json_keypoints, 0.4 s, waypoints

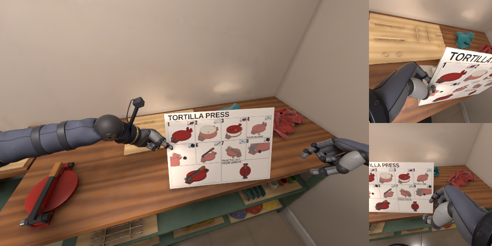R 358 -352 226, 10 58 -81, 99 -17 0, 22, tips 15 21 124, 15 73 125, 6 43 74, -10 41 66, -21 39 59. L 476 56 156, -18 -81 -56, -85 -16 50, 0, tips 15 -38 124, 17 -50 125, 7 -45 63, -10 -43 56, -22 -42 51. Base. Head 0 40. Camera 135 0 560, 76 0 -65, 0 -100 0
{"right": {"points": [345.6, -421.8, 323.3, 336.9, -348.8, 226.2, 378.2, -356.1, 226.1], "thumb": [15.0, 21.4, 124.2], "index": [14.9, 73.2, 125.1], "middle": [6.2, 43.3, 74.2], "ring": [-10.0, 40.7, 65.7], "little": [-21.3, 39.1, 59.3]}, "left": {"points": [497.6, 153.2, 222.8, 467.9, 54.2, 161.1, 484.9, 57.3, 151.1], "thumb": [15.3, -38.5, 123.7], "index": [17.1, -50.5, 125.0], "middle": [6.7, -44.7, 62.7], "ring": [-10.4, -43.0, 55.7], "little": [-21.9, -41.6, 50.9]}, "base": [0.0, 0.0, 0.000], "head": [0.000, 0.701]}

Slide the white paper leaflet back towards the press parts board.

{"right": {"points": [345.6, -421.7, 323.2, 337.0, -348.9, 225.9, 378.0, -356.0, 225.9], "thumb": [14.8, 20.8, 124.2], "index": [14.7, 73.2, 125.0], "middle": [6.1, 43.7, 73.6], "ring": [-10.0, 40.7, 65.5], "little": [-21.0, 39.1, 59.3]}, "left": {"points": [450.3, 306.3, 221.3, 426.1, 205.5, 160.0, 443.2, 209.7, 149.8], "thumb": [17.9, -57.6, 115.4], "index": [20.5, -31.1, 115.4], "middle": [6.7, -44.8, 62.6], "ring": [-10.6, -43.3, 55.4], "little": [-21.4, -40.9, 51.1]}, "head": [-0.002, 0.702]}
